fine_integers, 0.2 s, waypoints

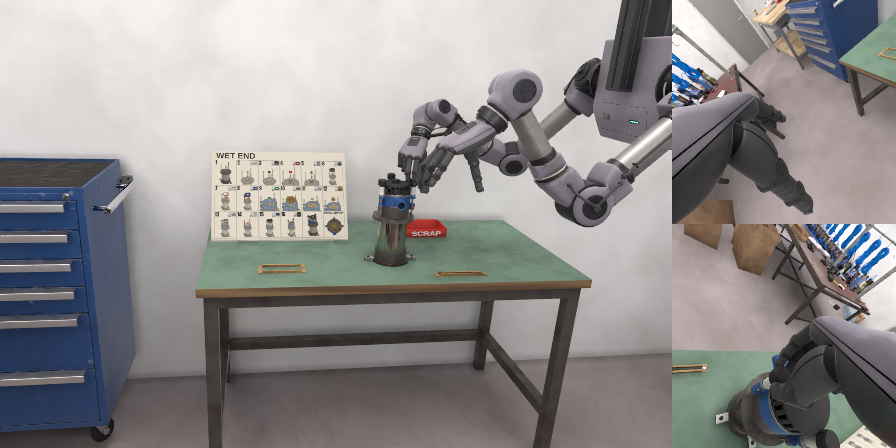R 528 -324 287, 1 0 -100, 53 85 0, 21, tips 15 29 124, 22 65 125, 5 64 125, -11 40 65, -27 38 58. L 590 285 412, 0 0 -100, -100 0 0, 96, tips 15 12 123, 26 -105 124, 5 -106 125, -16 -106 122, -40 -102 103. Base. Camera 900 1314 653, -7 -95 -30, -100 6 4
52808,-32403,28722,8600,30128,-19,2056,1486,2886,12426,2203,6456,12509,500,6428,12509,-1133,4009,6483,-2713,3791,5811,59000,28474,41238,22207,-22218,8,9600,1504,1202,12308,2592,-10546,12442,500,-10622,12529,-1612,-10634,12168,-3972,-10203,10318,0,0,0

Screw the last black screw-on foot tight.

52847,-32313,28622,14596,27823,-8,475,1626,4000,12136,2210,6027,12409,500,5928,12309,-1133,4009,6183,-2709,3782,5630,58977,28508,41237,22208,-22211,1,9600,1502,1195,12310,2592,-10541,12444,500,-10617,12530,-1612,-10633,12168,-3972,-10202,10319,-5,10,3
